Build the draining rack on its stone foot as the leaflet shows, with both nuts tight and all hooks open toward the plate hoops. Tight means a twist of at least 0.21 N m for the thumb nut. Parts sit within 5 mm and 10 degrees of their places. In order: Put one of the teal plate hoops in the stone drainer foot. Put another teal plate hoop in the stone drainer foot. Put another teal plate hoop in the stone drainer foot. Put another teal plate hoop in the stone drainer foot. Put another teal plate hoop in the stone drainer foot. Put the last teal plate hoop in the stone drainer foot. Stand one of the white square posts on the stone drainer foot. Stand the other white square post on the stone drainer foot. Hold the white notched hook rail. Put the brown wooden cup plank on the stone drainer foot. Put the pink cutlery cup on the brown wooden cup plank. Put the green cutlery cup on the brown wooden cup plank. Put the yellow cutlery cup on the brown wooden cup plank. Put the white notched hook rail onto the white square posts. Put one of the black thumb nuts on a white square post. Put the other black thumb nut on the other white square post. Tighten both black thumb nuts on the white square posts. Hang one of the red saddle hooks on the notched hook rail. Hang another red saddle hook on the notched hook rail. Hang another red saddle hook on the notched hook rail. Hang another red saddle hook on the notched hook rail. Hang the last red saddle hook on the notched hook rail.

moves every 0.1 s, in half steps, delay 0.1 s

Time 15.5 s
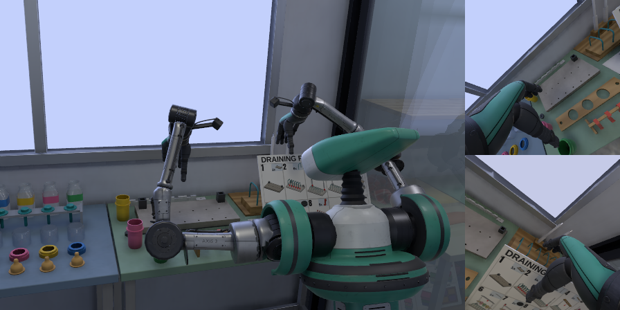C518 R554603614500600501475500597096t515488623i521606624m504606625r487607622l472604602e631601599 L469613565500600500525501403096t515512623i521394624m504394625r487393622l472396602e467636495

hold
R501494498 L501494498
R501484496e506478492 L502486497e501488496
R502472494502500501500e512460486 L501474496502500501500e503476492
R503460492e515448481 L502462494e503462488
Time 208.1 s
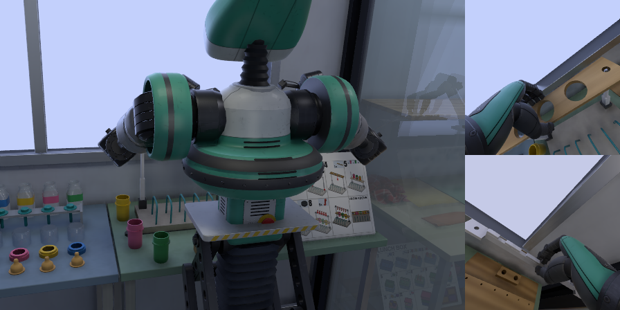C518 R561591669496598517471483594003t516538624i524555625m507556625r490543556l478541551e609588574 L463605634499600500532501405052t515487625i521421625m504420626r488420622l472411609e430590542

L501506498
L501506498
L498506499
L498506499
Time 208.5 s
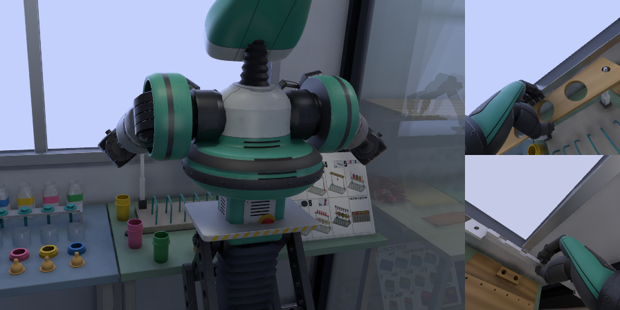C518 R561591669496598517471483594003t516538624i524555625m507556625r490543556l478541551e609588574 L463607634499600501532501405052t515487625i521421625m504420626r488420622l472411609e430590542

L499506498
L501504498
L500502500
hold
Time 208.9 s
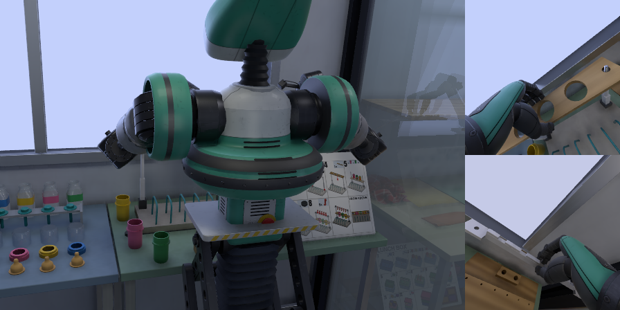C518 R561591669496598517471483594003t516538624i524555625m507556625r490543556l478541551e609588574 L463608634499600500532501405052t515487625i521421625m504420626r488420622l472411609e430591542

hold
hold
L501502498
L501506498
L501514498
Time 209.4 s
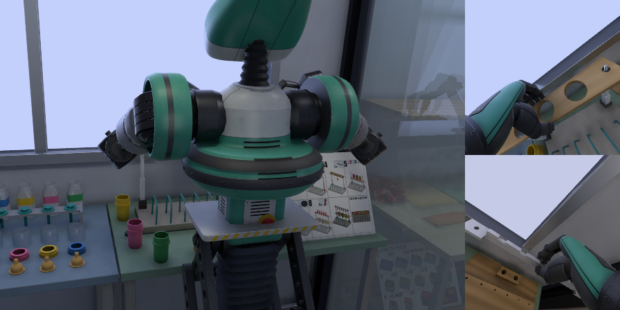C518 R561591669496598517471483594003t516538624i524555625m507556625r490543556l478541551e609588574 L463609634499600500532501405052t515487625i521421625m504420626r488420622l472411609e430591542

L500522500
L498530499
L498536499
L501544498
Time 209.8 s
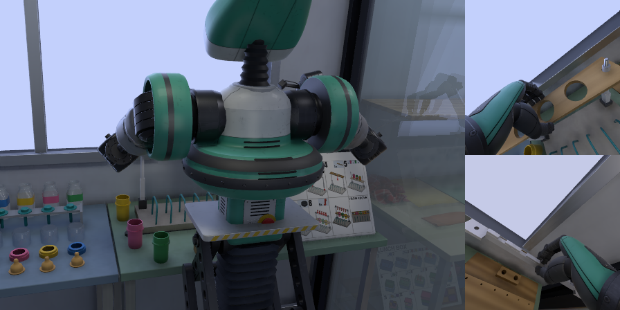C518 R561591669496598517471483594003t516538624i524555625m507556625r490543556l478541551e609588574 L462614634499600500532501405052t515487625i521421625m504420626r488420622l472411609e430593540

L501548498
L501548498
L500548500
L500548500
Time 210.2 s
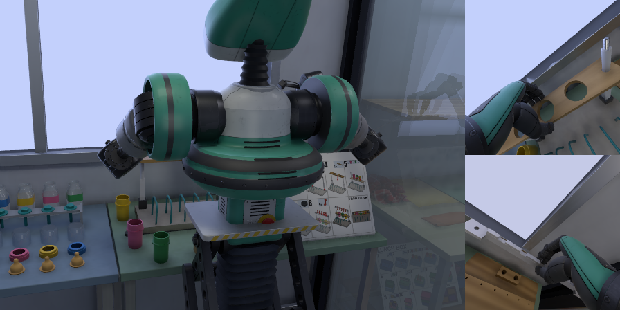C518 R561591669496598517471483594003t516538624i524555625m507556625r490543556l478541551e609588574 L462626634499600500532501405052t515487625i521421625m504420626r488420622l472411609e431598537

L502548499e500510492
L502546499
L500544500
L501534498
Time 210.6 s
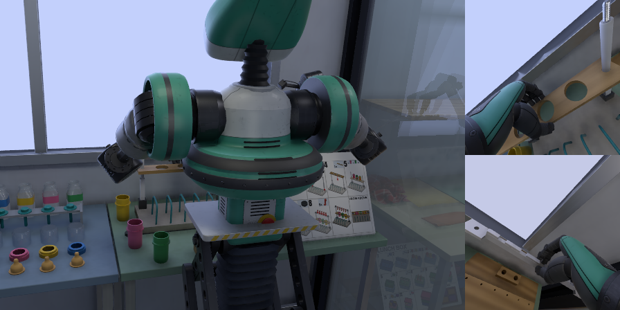C518 R561591669496598517471483594003t516538624i524555625m507556625r490543556l478541551e609588574 L463636634499600500532500405052t515487625i521421625m504420626r488420622l472411609e431600535

L501524498
L500514500
L500508500
hold
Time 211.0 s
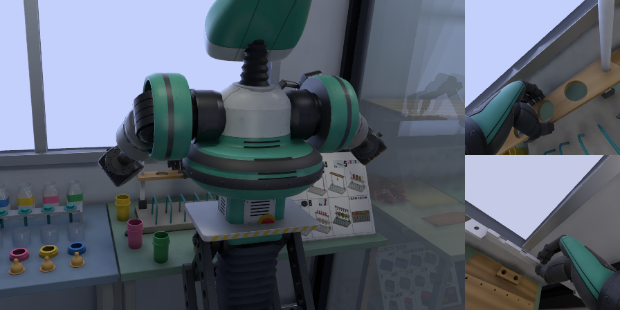C518 R561591669496598517471483594003t516538624i524555625m507556625r490543556l478541551e609588574 L463640634499600500532501405052t515487625i521421625m504420626r488420622l472411609e432601534

hold
Lm500513496r499505500
hold
L500500500t502471494i500516498m500510498r500504500
Rt503520492i497491497m498492496 Lt500490499i500505500m500503500r501501500
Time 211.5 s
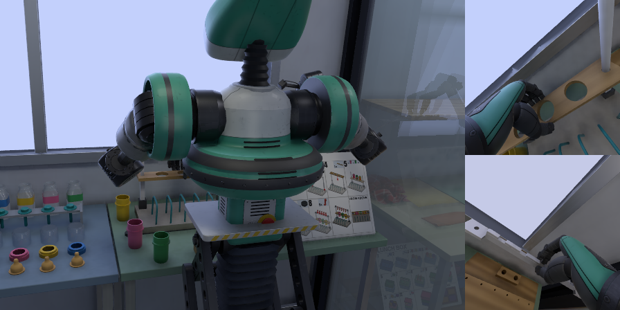C518 R561591669496598517471483594003t516538624i524555625m507556625r490543556l478541551e609588574 L462640634499600500532501405052t515487625i521421625m504421625r487421622l472411609e432601534

Lt500501500i500499500m500499500r501499500
Lt500501500i500499500m500499500r500498500l500499500
Lt500501500i500498500m500498500r500498500l500498499
Lt500501500i500498500m500498500r500497500l500497499
